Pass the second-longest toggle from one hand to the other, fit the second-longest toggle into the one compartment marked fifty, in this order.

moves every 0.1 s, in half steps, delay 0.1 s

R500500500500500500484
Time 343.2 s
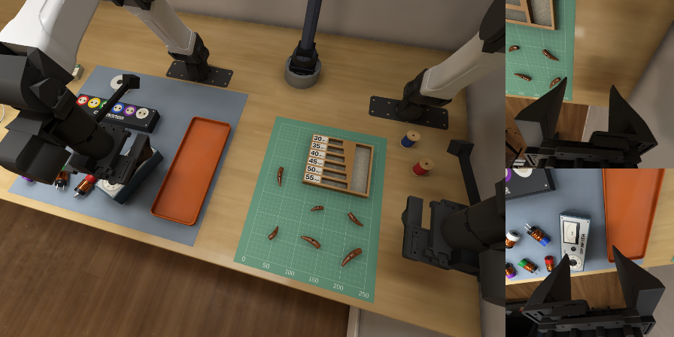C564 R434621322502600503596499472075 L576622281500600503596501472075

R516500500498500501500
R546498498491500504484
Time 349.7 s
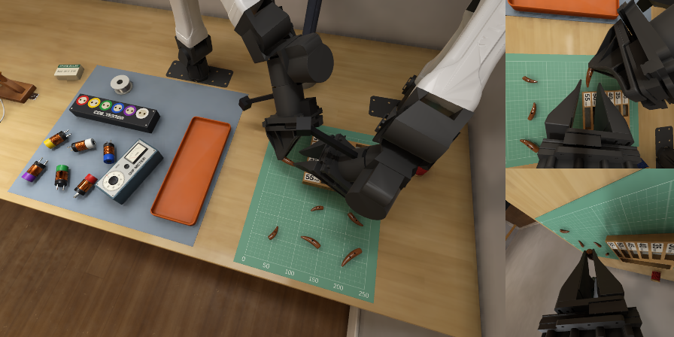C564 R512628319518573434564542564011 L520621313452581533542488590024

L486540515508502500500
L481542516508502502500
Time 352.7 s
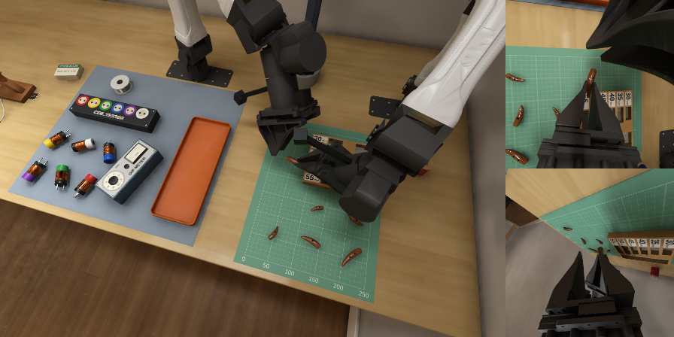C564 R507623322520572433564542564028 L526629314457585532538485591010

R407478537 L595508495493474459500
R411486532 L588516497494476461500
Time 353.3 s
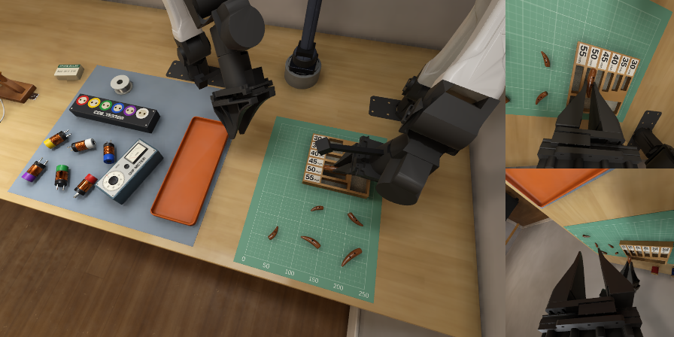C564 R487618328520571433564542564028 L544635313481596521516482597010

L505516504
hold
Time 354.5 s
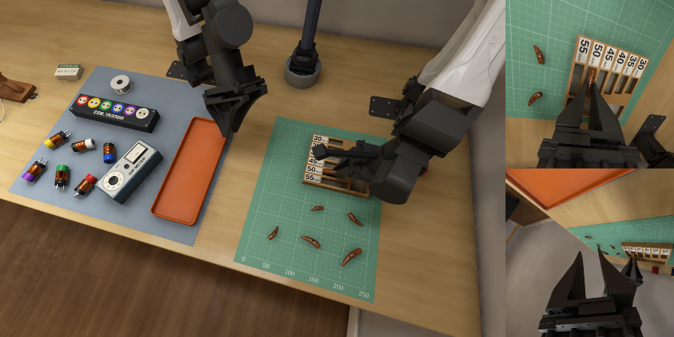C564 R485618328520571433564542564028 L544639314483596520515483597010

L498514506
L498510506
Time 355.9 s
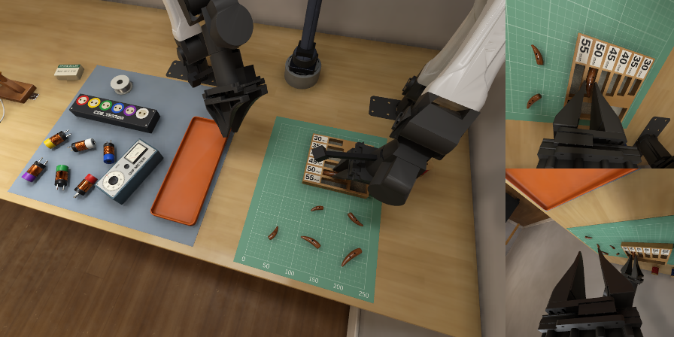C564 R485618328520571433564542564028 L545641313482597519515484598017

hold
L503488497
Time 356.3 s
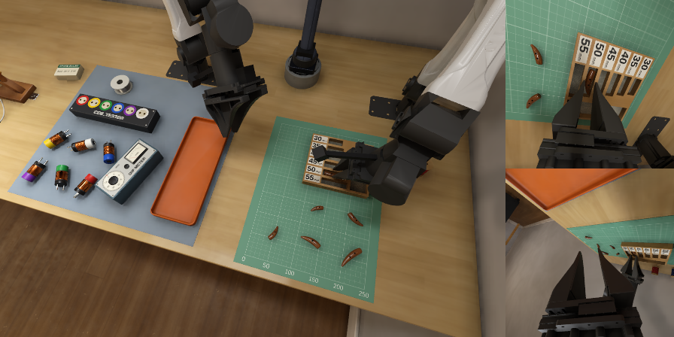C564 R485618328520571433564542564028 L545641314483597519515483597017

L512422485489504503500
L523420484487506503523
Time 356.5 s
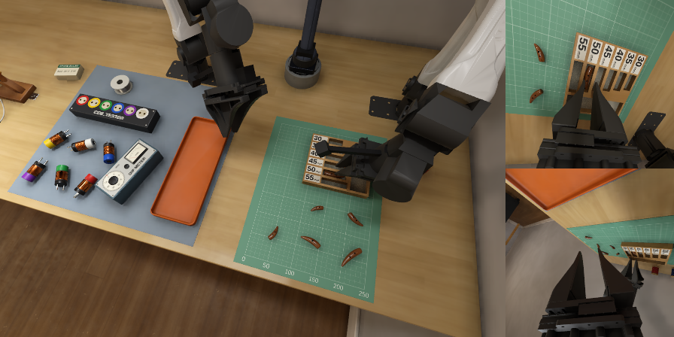C564 R485618328520571433564542564028 L546634313482597518516485598017

L531432486487508501500
L532448490
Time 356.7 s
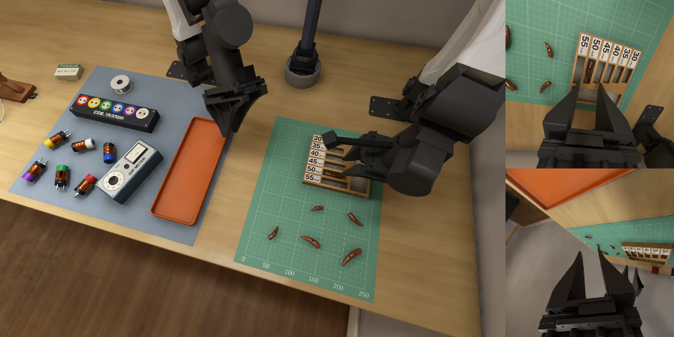C564 R485618328520571433564542564028 L548629312482597515518488598039

L527460491494504500500
L519472493
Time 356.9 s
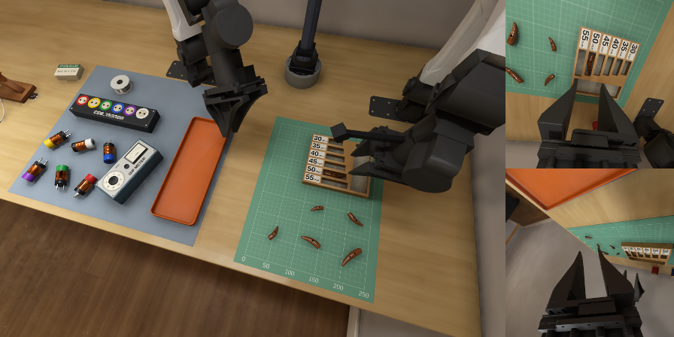C564 R485618328520571433564542564028 L551624312482597514520490598040

L510482492
hold
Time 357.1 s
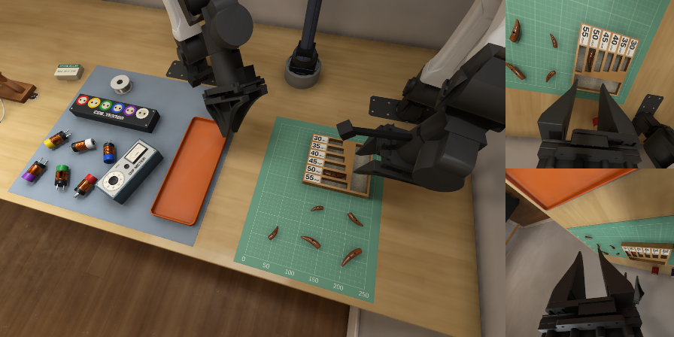C564 R485618328520571433564542564028 L552623311482597514520490597040

hold
hold
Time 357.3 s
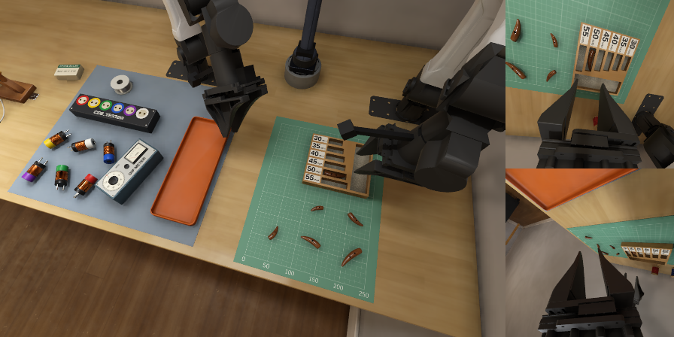C564 R485618328520571433564542564028 L552623311482597514520490597040

hold
hold
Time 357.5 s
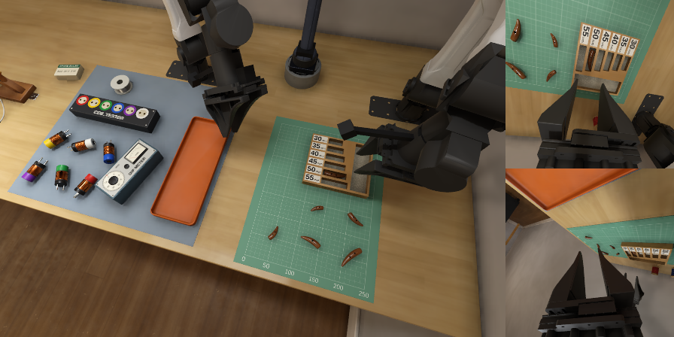C564 R485618328520571433564542564028 L552623311482597514520490597040

hold
hold
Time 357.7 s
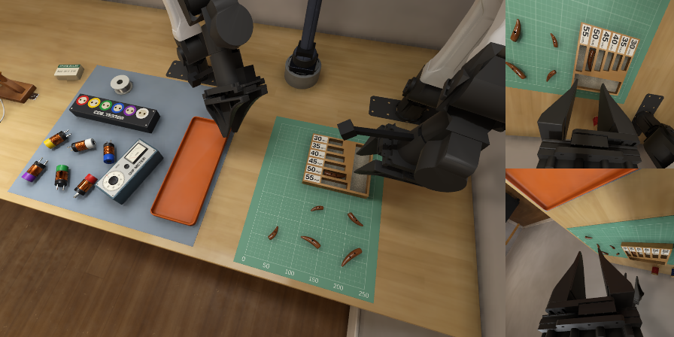C564 R485618328520571433564542564028 L552623311482597514520490597040

hold
hold
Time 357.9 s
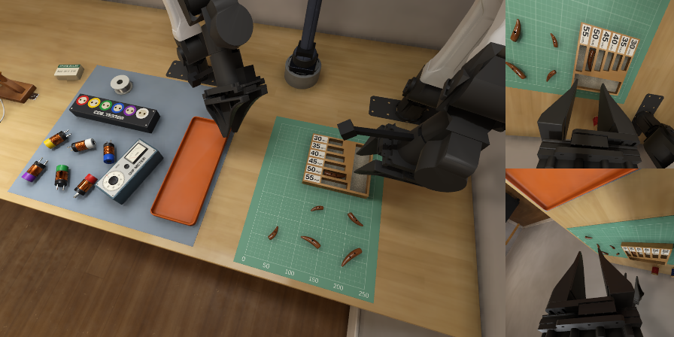C564 R485618328520571433564542564028 L552623311482597514520490597040

done
